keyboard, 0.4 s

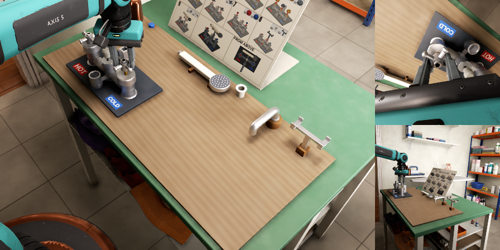R -162 656 742, 0 100 -1, -100 0 9, 31. Camera 790, 1 78 63, 100 -1 0

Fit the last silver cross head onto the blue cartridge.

> f9 x11
